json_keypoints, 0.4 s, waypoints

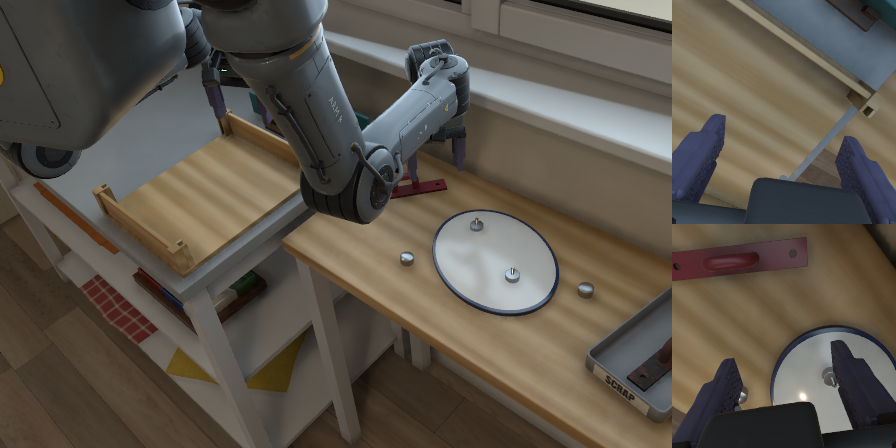R 472 -276 896, 0 0 -100, 53 -85 0, 76. L 454 92 982, 0 0 -100, 0 -100 0, 94. Base. Camera -420 -546 1643, 64 36 -68, 37 -92 -14
{"right": {"points": [472.1, -275.1, 1016.0, 446.3, -235.0, 896.0, 497.4, -316.0, 896.1]}, "left": {"points": [453.6, 92.3, 1101.6, 453.6, 35.4, 981.5, 453.6, 149.4, 981.6]}, "base": [0.0, 0.0, 0.000]}

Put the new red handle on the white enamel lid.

{"right": {"points": [516.0, -195.2, 1011.2, 493.7, -152.7, 891.3, 538.2, -237.5, 891.2]}, "left": {"points": [453.7, 92.3, 1101.6, 453.7, 35.3, 981.6, 453.7, 149.3, 981.5]}, "base": [-0.1, -0.2, 0.000]}
